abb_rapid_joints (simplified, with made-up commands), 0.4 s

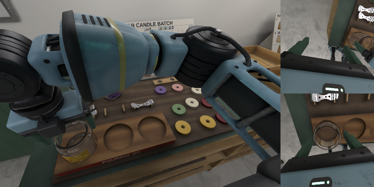R joints 132 -3 -84 93 93 -95 88, 416 108 121, 14 2 -99, 15 -99 0, 98. L joints 145 67 -82 124 -72 105 -120, 404 306 203, 14 0 -99, 0 -100 0, 110. Torso joints 357. Base. Head -16 42. Camera 212 -23 403, 71 -20 -68, -28 -96 0
T_ROB_R: MoveAbsJ [131.7,-3.3,-83.7,92.8,93.4,-94.7,87.9], v10, fine, tool0;
T_ROB_R: g_MoveTo 97.7;
T_ROB_L: MoveAbsJ [144.9,66.6,-82.0,123.7,-71.6,105.2,-120.1], v10, fine, tool0;
T_ROB_L: g_MoveTo 110.0;
Set_torso [356.6];
Set_base [0.0,0.0,0.0];
Set_head [-16.0,42.5];

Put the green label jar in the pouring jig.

T_ROB_R: MoveAbsJ [134.1,6.2,-80.2,100.1,98.7,-98.1,88.0], v200, fine, tool0;
T_ROB_L: MoveAbsJ [144.0,64.5,-82.8,122.2,-72.9,104.2,-119.9], v30, fine, tool0;
Set_torso [358.7];
Set_base [0.0,-0.2,0.0];
Set_head [-15.8,42.4];
